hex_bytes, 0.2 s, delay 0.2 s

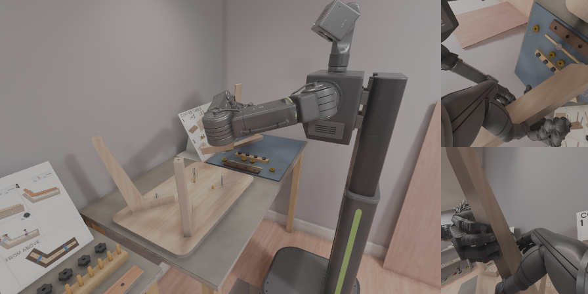R 52 356 1139, -1 33 -95, -94 -33 -11, 68, tips 13 -1 105, 18 79 106, 3 79 105, -10 79 102, -23 80 90. L 63 313 1139, -21 41 89, -96 -26 -11, 36, tips 16 -14 104, 17 -63 105, 4 -62 105, -10 -61 102, -23 -59 92. Base. Camera 605, 0 39 92, 100 1 0

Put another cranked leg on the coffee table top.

8068007888008008002CB800800800800800800800800800800800800800800800800800800800800800BB4800800800800800800800800800800800800800800800800800800
